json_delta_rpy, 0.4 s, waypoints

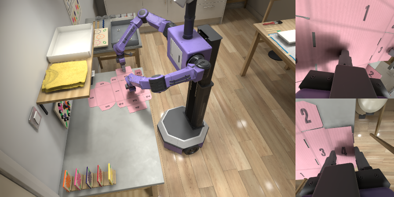R 466 -352 32, 0 7 -100, 0 -100 -7, 54. L 464 -85 16, 1 -44 -90, 1 -90 44, 0. Base. Camera 615 1045 1150, -16 -65 -74, -95 30 -6

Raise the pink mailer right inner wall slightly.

{"right": {"position": {"x": 0.8, "y": 40.7, "z": 40.2}, "rotation": {"roll": 0.8, "pitch": 0.0, "yaw": 0.2}, "grip": 0.55}, "left": {"position": {"x": -0.8, "y": -0.8, "z": -8.4}, "rotation": {"roll": 0.1, "pitch": 0.4, "yaw": -0.1}}}
